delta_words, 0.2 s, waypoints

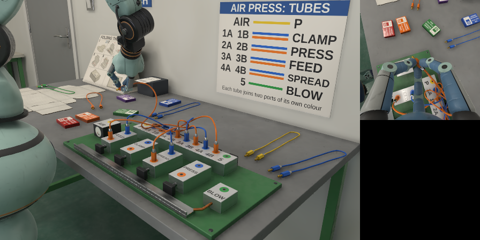R -183 240 1005, -27 78 56, 96 29 4, 10, tips 0 -17 147, 11 0 145, -11 1 144. Base. Camera 406, 0 34 94, 100 0 0

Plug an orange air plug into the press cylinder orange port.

R right 19 down 1 near 36 tipaway 2 ccw 4 tipright 8 close 10t500500500i487500494m513499494 B500500500
